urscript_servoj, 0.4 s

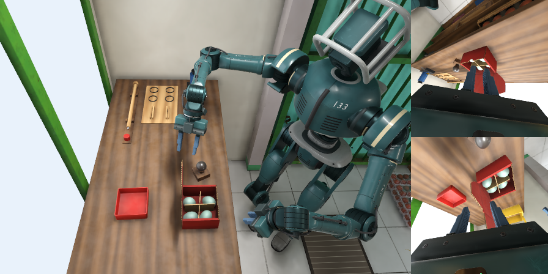R joints 85 56 -77 100 84 -71 9, 549 -225 1056, 40 28 -87, -58 82 0, 47. L joints 51 22 -29 86 71 -97 -39, 537 98 1010, 8 -58 -81, 98 19 -4, 18. Torso joints 429. Base. Camera 954 314 1878, -45 -49 -74, -77 63 5
servoj([1.4755, 0.9739, -1.3373, 1.7480, 1.4698, -1.2308, 0.1557]) # right
rq_move(146) # right
servoj([0.8853, 0.3883, -0.5031, 1.5057, 1.2444, -1.6943, -0.6824]) # left
rq_move(214) # left
set_torso([0.429])
set_base([0.000, 0.000, 0.0000])

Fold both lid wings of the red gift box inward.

servoj([1.4752, 0.9720, -1.3377, 1.7449, 1.4700, -1.2310, 0.1544]) # right
servoj([0.8857, 0.3875, -0.5034, 1.5026, 1.2443, -1.6934, -0.6841]) # left
set_base([0.024, 0.058, -0.1106])
